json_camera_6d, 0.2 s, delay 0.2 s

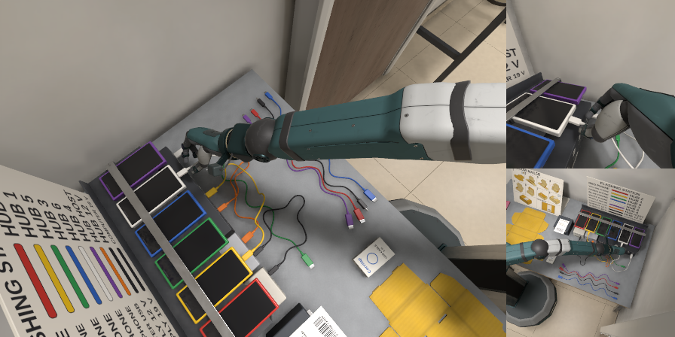R -149 -11 630, -46 59 66, -59 -76 27, 7, tips 15 32 125, 15 63 125, 7 43 74. Base. Camera 719, -5 -31 -95
{"arm": {"position": [-0.149, -0.011, 0.630], "rotation": [-0.661, 0.271, -0.700, -0.594, -0.759, 0.267], "gripper": 0.007, "thumb": [0.015, 0.032, 0.125], "index": [0.015, 0.063, 0.125], "middle": [0.007, 0.043, 0.074]}, "base": [0.000, 0.000, 0.000]}

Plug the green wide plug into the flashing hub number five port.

{"arm": {"position": [-0.124, -0.019, 0.595], "rotation": [-0.643, 0.354, -0.679, -0.639, -0.737, 0.221], "gripper": 0.014, "thumb": [0.016, 0.026, 0.124], "index": [0.015, 0.067, 0.125], "middle": [0.007, 0.044, 0.074]}, "base": [0.000, 0.000, 0.000]}
